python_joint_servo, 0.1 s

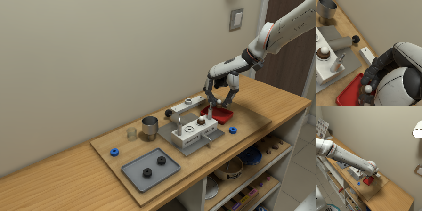R joints 29 12 113 36 49 -101, 589 -151 90, 2 1 -100, 90 44 2, 19, tips 22 46 176, 34 86 178, 8 86 177, -15 61 80, -31 60 72. Torso joints 504. Base. Camera 63 507 577, 70 -49 -52, -59 -81 -4
arm.servo_j([0.507, 0.213, 1.966, 0.624, 0.857, -1.771])
arm.gripper.move(0.019)
arm.move_thumb(0.022, 0.046, 0.176)
arm.move_index(0.034, 0.086, 0.178)
arm.move_middle(0.008, 0.086, 0.177)
arm.move_ring(-0.015, 0.061, 0.080)
arm.move_little(-0.031, 0.060, 0.072)
torso.move(0.504)
base.move(0.000, 0.000, 0.000)

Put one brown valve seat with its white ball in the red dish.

arm.servo_j([0.509, 0.236, 1.983, 0.670, 0.820, -1.813])
arm.gripper.move(0.004)
arm.move_thumb(0.024, 0.058, 0.173)
arm.move_index(0.033, 0.080, 0.176)
arm.move_middle(0.009, 0.081, 0.175)
arm.move_ring(-0.015, 0.061, 0.079)
arm.move_little(-0.030, 0.059, 0.073)
